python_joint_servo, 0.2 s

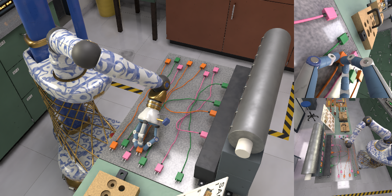R joints 10 65 48 102 79 -93 30, 571 9 820, 36 -74 -56, -65 -63 42, 9, tips 0 -17 146, 2 1 139, -12 14 146. Torso joints 492. Base. Camera 1103 -331 1754, -55 40 -73, 64 77 -6
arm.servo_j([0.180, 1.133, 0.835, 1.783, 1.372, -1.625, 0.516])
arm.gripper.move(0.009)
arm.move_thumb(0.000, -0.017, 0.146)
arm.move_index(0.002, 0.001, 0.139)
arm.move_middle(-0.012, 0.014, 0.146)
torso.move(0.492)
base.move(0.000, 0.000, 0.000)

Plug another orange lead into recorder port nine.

arm.gripper.move(0.000)
arm.move_thumb(0.000, -0.004, 0.140)
arm.move_index(0.000, 0.001, 0.139)
arm.move_middle(0.000, 0.000, 0.138)
